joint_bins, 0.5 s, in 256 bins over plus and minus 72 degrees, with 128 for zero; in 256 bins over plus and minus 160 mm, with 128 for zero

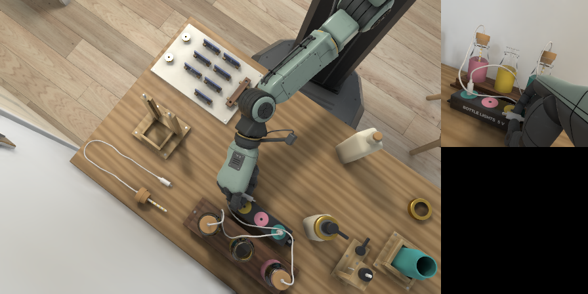R joints 20 -6 92 45 -41 -28, 589 -38 31, 34 35 -87, 94 -16 31, 1, tips 22 41 129, 25 69 130, 8 53 79, -13 50 71. Torso joints 736. Camera 669 -71 1032, -17 -9 -98, -46 89 0

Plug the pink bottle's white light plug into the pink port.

142 137 105 172 107 102 0 128 128 128 128 128 128 128 129 127 128 128 127 128
